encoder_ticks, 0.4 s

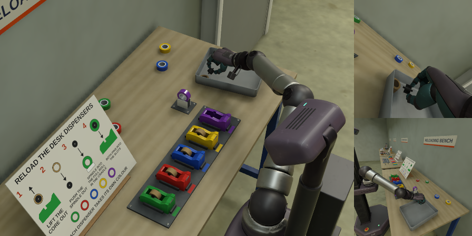R joints 81 60 41 59 30 32 -85, 532 -568 47, 41 -15 -90, 90 -12 43, 10, tips 15 30 124, 16 65 126, 7 44 65, -10 42 58, -22 41 53. Torso joints 565. Base. Camera -155 934 1440, 35 -61 -72, -87 -50 0
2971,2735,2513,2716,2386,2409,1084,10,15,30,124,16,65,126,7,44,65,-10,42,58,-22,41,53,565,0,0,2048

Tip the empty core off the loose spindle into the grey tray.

2970,2692,2520,2789,2347,2295,998,0,16,37,123,16,58,124,7,45,66,-10,42,58,-21,41,53,565,0,0,2048
